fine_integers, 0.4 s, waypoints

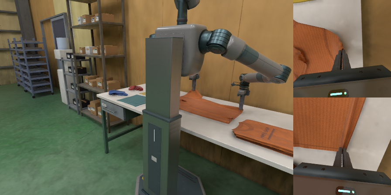R 613 -241 836, 5 0 -100, 100 2 5, 5. L 697 267 888, 7 1 -100, 100 2 7, 4. Base. Camera -894 -688 1356, 65 70 -30, 73 -69 -1
61261,-24098,83643,21715,22265,536,463,69725,26687,88802,21675,22097,857,394,0,0,0

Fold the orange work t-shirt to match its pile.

59925,-24161,85147,21512,22036,971,379,65285,26602,93283,21446,21879,1313,374,-17,-1,-1
